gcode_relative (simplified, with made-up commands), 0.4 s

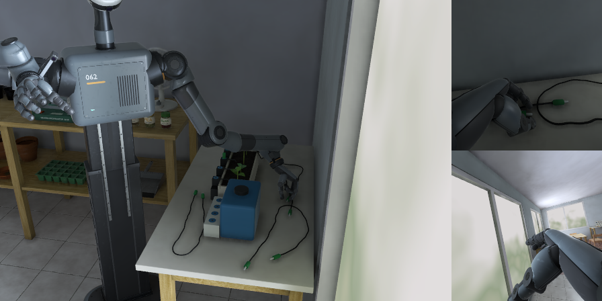R 505 -207 636, 72 50 -47, 69 -58 44, 96, tips 17 -13 122, 29 106 123, 6 107 125, -18 107 121. L 228 652 24, 44 -38 -81, -47 -87 15, 8, tips 17 -29 124, 25 -64 125, 6 -44 75, -13 -41 67. Base. Camera 1576 -242 997, -82 37 -43, 41 91 1

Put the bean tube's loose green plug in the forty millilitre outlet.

T2 G91 G1 X-0.5 Y1.6 Z-9.1 A-0.1 B0.3 C0.0 S8.1
